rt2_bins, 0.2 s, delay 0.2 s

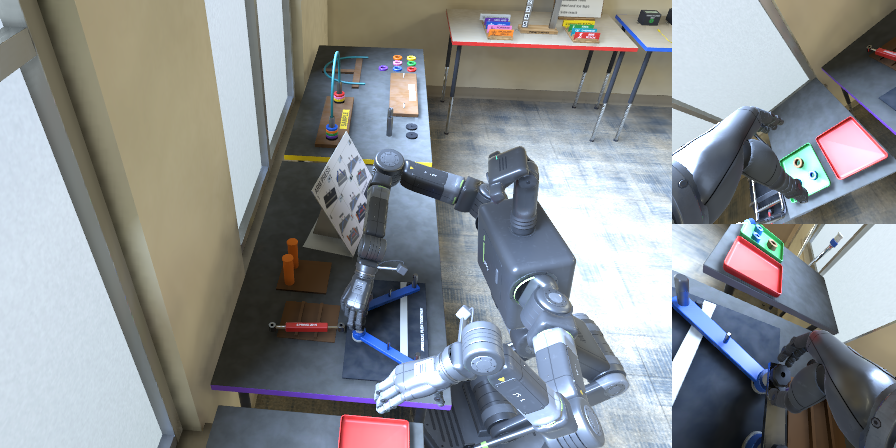R 480 10 91, 0 -1 -100, 52 85 -1, 42, tips 15 18 124, 24 76 125, 6 75 125, -10 41 66, -22 40 59. L 451 460 372, 0 0 -100, -98 21 0, 96, tips 15 12 123, 21 -106 124, 4 -106 125, -13 -107 122, -28 -104 102. Base. Camera 664 1043 1313, -8 -77 -63, -99 10 0

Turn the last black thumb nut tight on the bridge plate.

0 128 129 127 128 128 128 143 128 128 128 128 128 128 128 128 128 128 128 128 128 128 128 128 128 128 128 128 128 0 128 128 128 128 128 128 128 128 128 128 128 128 128 128 128 128 128 128
